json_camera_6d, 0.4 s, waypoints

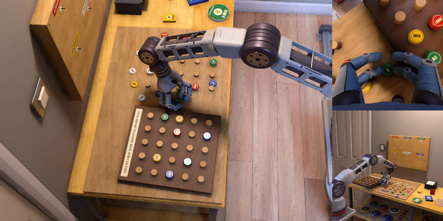R 55 -28 1554, 42 71 57, -69 65 -30, 20, tips 18 -19 131, 18 17 130, -18 20 131, -18 -20 131. Base. Camera 1370, -6 -48 -88
{"arm": {"position": [0.055, -0.028, 1.554], "rotation": [0.588, 0.270, -0.763, -0.694, 0.654, -0.303], "gripper": 0.020, "thumb": [0.018, -0.019, 0.131], "index": [0.018, 0.017, 0.130], "middle": [-0.018, 0.020, 0.131], "ring": [-0.018, -0.020, 0.131]}, "base": [0.000, 0.000, 0.000]}

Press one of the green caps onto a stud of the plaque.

{"arm": {"position": [0.055, -0.034, 1.542], "rotation": [0.586, 0.270, -0.764, -0.694, 0.654, -0.301], "gripper": 0.004, "thumb": [0.018, -0.015, 0.126], "index": [0.018, 0.004, 0.123], "middle": [-0.018, 0.003, 0.122], "ring": [-0.018, -0.004, 0.122]}, "base": [0.000, 0.000, 0.000]}
